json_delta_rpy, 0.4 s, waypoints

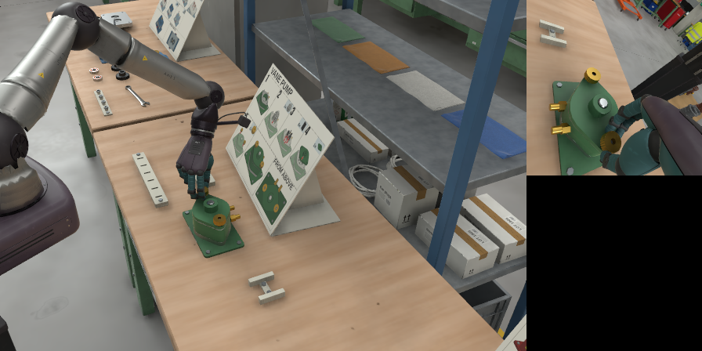R 502 -29 83, 0 0 -100, -91 -41 0, 22, tips 15 27 124, 24 64 126, 7 64 125, -10 43 55, -22 42 50. Base. Camera -226 -866 927, 61 53 -59, 66 -75 1

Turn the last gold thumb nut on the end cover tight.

{"arm": {"position": {"x": 1.1, "y": 0.1, "z": -0.6}, "rotation": {"roll": 0.2, "pitch": 0.0, "yaw": -0.1}, "grip": 0.31, "thumb": {"thumb_x": -0.1, "thumb_y": -4.4, "thumb_z": 0.0}, "index": {"index_x": 0.2, "index_y": 5.0, "index_z": 0.4}, "middle": {"middle_x": 0.0, "middle_y": 4.9, "middle_z": 0.3}, "ring": {"ring_x": -0.1, "ring_y": 0.3, "ring_z": -0.1}, "little": {"little_x": 0.4, "little_y": 0.0, "little_z": -0.1}}, "base": {"forward": -0.1, "left": 0.2, "turn_left": 0.0}}
